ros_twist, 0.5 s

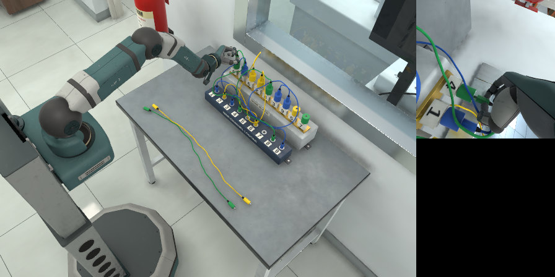R 844 35 986, 78 -51 -35, 57 81 9, 1, tips 16 35 106, 19 57 108, 7 45 64. Base. Camera -70 -766 2125, 38 42 -82, 73 -68 -1

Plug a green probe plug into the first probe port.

twist: {linear: {x: -0.004, y: -0.003, z: -0.032}, angular: {x: 0.00, y: 0.00, z: 0.00}}
gripper: {position: 0.000}
thumb: {thumb_x: 0.000, thumb_y: 0.000, thumb_z: 0.000}
index: {index_x: 0.000, index_y: 0.000, index_z: 0.000}
middle: {middle_x: 0.000, middle_y: 0.000, middle_z: 0.000}
cmd_vel: {linear: {x: 0.000, y: 0.000}, angular: {z: 0.000}}
